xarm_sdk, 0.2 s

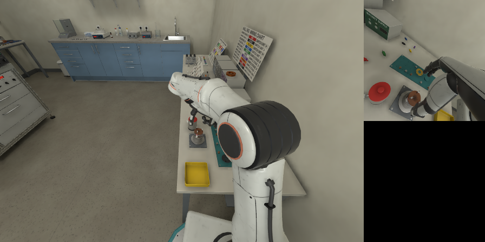R 588 178 155, 1 -1 -100, 20 -98 1, 119, tips 21 -4 177, 33 137 178, 9 137 178, -14 57 94, -30 56 85. Camera 22 176 682, 72 17 -68, 23 -97 0
arm.set_servo_cartesian([587.7, 177.8, 155.3, 179.6, -0.5, 11.3])
arm.set_gripper_position(745)
arm.move_thumb(21.2, -3.6, 176.8)
arm.move_index(33.2, 137.4, 178.3)
arm.move_middle(8.9, 137.0, 177.5)
arm.move_ring(-14.2, 56.9, 93.7)
arm.move_little(-30.0, 55.8, 84.9)

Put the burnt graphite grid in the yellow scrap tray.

arm.set_servo_cartesian([577.7, 194.6, 146.1, 179.9, -0.4, 11.3])
arm.set_gripper_position(626)
arm.move_thumb(21.1, 7.7, 176.7)
arm.move_index(33.2, 126.4, 178.3)
arm.move_middle(8.9, 124.5, 178.5)
arm.move_little(-29.6, 55.9, 85.0)
